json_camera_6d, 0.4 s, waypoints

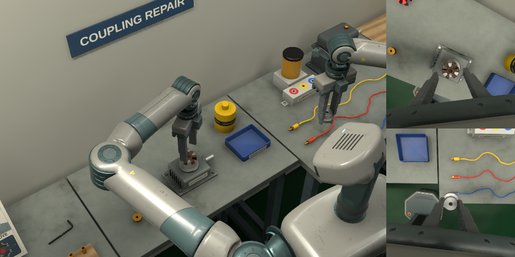R 434 -52 1660, 3 69 72, 89 -35 29, 35. L -15 68 1671, 3 69 73, 37 -68 63, 68. Base. Camera 1394, -3 -69 -72
{"right": {"position": [0.434, -0.052, 1.660], "rotation": [-0.459, -0.633, 0.623, 0.888, -0.354, 0.295], "gripper": 0.035}, "left": {"position": [-0.015, 0.068, 1.671], "rotation": [-0.928, -0.253, 0.273, 0.371, -0.680, 0.632], "gripper": 0.068}, "base": [0.000, 0.000, 0.000]}

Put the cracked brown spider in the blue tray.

{"right": {"position": [0.434, -0.053, 1.659], "rotation": [-0.459, -0.633, 0.623, 0.888, -0.354, 0.294], "gripper": 0.000}, "left": {"position": [-0.014, 0.092, 1.696], "rotation": [-0.906, -0.291, 0.308, 0.423, -0.664, 0.617], "gripper": 0.068}, "base": [0.000, 0.000, 0.000]}
